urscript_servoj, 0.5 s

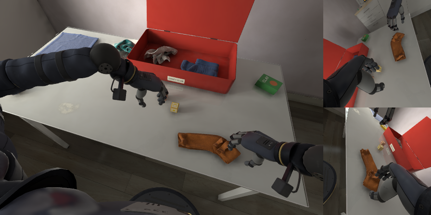R joints 61 79 -90 140 51 -40 22, 347 -192 85, 1 1 -100, 65 76 1, 49, tips 15 15 124, 21 79 125, 4 79 125, -13 79 122, -28 81 109. L joints 67 61 -73 127 77 -58 4, 427 135 161, 0 1 -100, -48 88 0, 44, tips 15 -17 124, 21 -77 125, 4 -76 125, -13 -77 121, -28 -79 109. Torso joints 639. Base. Head 15 55. Camera 119 18 600, 55 15 -82, 26 -97 0
servoj([1.0593, 1.3786, -1.5622, 2.4430, 0.8865, -0.7051, 0.3849]) # right
rq_move(126) # right
set_thumb([0.015, 0.015, 0.124]) # right
set_index([0.021, 0.079, 0.125]) # right
set_middle([0.004, 0.079, 0.125]) # right
set_ring([-0.013, 0.079, 0.122]) # right
set_little([-0.028, 0.081, 0.109]) # right
servoj([1.1753, 1.0573, -1.2680, 2.2138, 1.3495, -1.0077, 0.0635]) # left
rq_move(139) # left
set_thumb([0.015, -0.017, 0.124]) # left
set_index([0.021, -0.077, 0.125]) # left
set_middle([0.004, -0.076, 0.125]) # left
set_ring([-0.013, -0.077, 0.121]) # left
set_little([-0.028, -0.079, 0.109]) # left
set_torso([0.639])
set_base([0.000, 0.000, 0.0000])
set_head([0.2604, 0.9613])

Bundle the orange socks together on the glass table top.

servoj([0.9722, 1.3420, -1.5720, 2.3700, 0.7272, -0.5821, 0.4670]) # right
rq_move(167) # right
set_thumb([0.016, 0.028, 0.122]) # right
set_index([0.021, 0.070, 0.124]) # right
set_middle([0.004, 0.073, 0.124]) # right
set_ring([-0.013, 0.075, 0.122]) # right
set_little([-0.028, 0.079, 0.109]) # right
rq_move(138) # left
set_ring([-0.013, -0.077, 0.122]) # left
set_base([0.000, 0.000, -0.0001])
